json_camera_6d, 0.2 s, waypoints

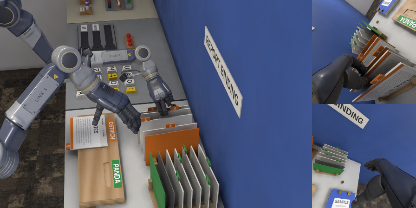R -112 53 1332, 0 81 58, 99 7 -10, 96, tips 15 -12 123, 21 106 124, 4 106 125, -13 107 122, -28 104 102. L 32 31 1869, 36 77 53, -23 -47 85, 0, tips 16 -40 124, 24 -53 125, 9 -54 125, -9 -40 58, -21 -41 53. Base. Camera 2135, 0 -81 -58
{"right": {"position": [-0.112, 0.053, 1.332], "rotation": [0.119, -0.577, 0.808, 0.993, 0.067, -0.098], "gripper": 0.096, "thumb": [0.015, -0.012, 0.123], "index": [0.021, 0.106, 0.124], "middle": [0.004, 0.106, 0.125], "ring": [-0.013, 0.107, 0.122], "little": [-0.028, 0.104, 0.102]}, "left": {"position": [0.032, 0.031, 1.869], "rotation": [-0.902, 0.431, -0.010, -0.235, -0.472, 0.850], "gripper": 0.000, "thumb": [0.016, -0.040, 0.124], "index": [0.024, -0.053, 0.125], "middle": [0.009, -0.054, 0.125], "ring": [-0.009, -0.040, 0.058], "little": [-0.021, -0.041, 0.053]}, "base": [0.000, 0.000, 0.000]}

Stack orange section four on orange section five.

{"right": {"position": [-0.112, 0.054, 1.332], "rotation": [0.119, -0.577, 0.808, 0.993, 0.067, -0.099], "gripper": 0.096, "thumb": [0.015, -0.012, 0.123], "index": [0.021, 0.106, 0.124], "middle": [0.004, 0.106, 0.125], "ring": [-0.013, 0.107, 0.122], "little": [-0.028, 0.104, 0.102]}, "left": {"position": [0.032, 0.011, 1.856], "rotation": [-0.902, 0.431, -0.011, -0.235, -0.472, 0.850], "gripper": 0.000, "thumb": [0.018, -0.064, 0.114], "index": [0.021, -0.043, 0.120], "middle": [0.005, -0.041, 0.118], "ring": [-0.010, -0.041, 0.056], "little": [-0.021, -0.041, 0.051]}, "base": [0.000, 0.000, 0.000]}
